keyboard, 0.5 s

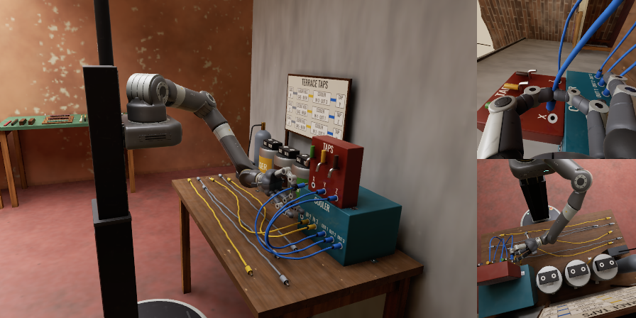R 226 470 1221, 60 -10 -80, 3 99 -10, 0, tips 0 -16 158, 30 95 176, 0 2 159, -30 95 176. Base. Camera 696, 0 28 96, 100 -2 0

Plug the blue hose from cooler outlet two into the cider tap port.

> d12 f1 w10 k4 j4
